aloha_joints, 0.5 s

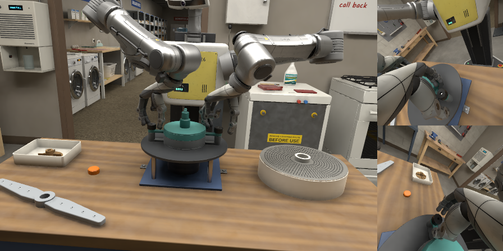R joints 113 34 -113 79 -55 103 -2, 551 -98 977, -1 0 -100, -59 -81 0, 42, tips 14 22 135, 26 80 136, 7 80 136, -11 43 71. L joints 91 58 -76 103 136 -73 -68, 552 113 977, 0 0 -100, 59 81 0, 64, tips 12 -11 134, 26 -91 135, 7 -91 135, -11 -43 71. Torso joints 632. Base. Camera 1382 57 1245, -95 -5 -31, -6 100 4
[1.589, 1.015, -1.327, 1.797, 2.373, -1.273, -1.192, 0.62, 0.012, -0.011, 0.134, 0.026, -0.091, 0.135, 0.007, -0.091, 0.135, -0.011, -0.043, 0.071, 1.973, 0.596, -1.970, 1.381, -0.968, 1.795, -0.032, 0.41, 0.014, 0.022, 0.135, 0.026, 0.080, 0.136, 0.007, 0.080, 0.136, -0.011, 0.043, 0.071, 0.632, 0.000, 0.000, 0.000]

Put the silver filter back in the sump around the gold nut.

[1.652, 1.112, -1.345, 1.836, 2.409, -1.219, -1.071, 0.63, 0.012, -0.011, 0.134, 0.026, -0.091, 0.135, 0.007, -0.092, 0.136, -0.011, -0.044, 0.070, 2.062, 0.644, -1.992, 1.437, -1.020, 1.806, -0.203, 0.41, 0.014, 0.022, 0.135, 0.025, 0.081, 0.136, 0.007, 0.080, 0.136, -0.011, 0.043, 0.071, 0.631, 0.000, 0.000, 0.000]
